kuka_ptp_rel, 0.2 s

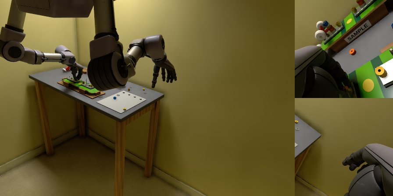R joints -36 30 139 9 -65 24, 306 -329 1006, 0 0 -100, 100 0 0, 96, tips 15 -12 123, 26 105 124, 5 106 125, -16 106 122, -40 102 103. L joints -27 3 107 -13 -45 15, 315 324 845, -2 12 -99, -99 -15 0, 4, tips 15 -37 124, 21 -56 125, 5 -55 124, -12 -43 55, -28 -40 51. Torso joints 764. Base. Camera -499 -775 1348, 76 48 -43, 57 -82 8

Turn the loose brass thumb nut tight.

L: PTP_REL {A1 -0.42, A2 1.63, A3 0.81, A4 4.91, A5 0.63, A6 -5.91}
L: GRIP(0.0)
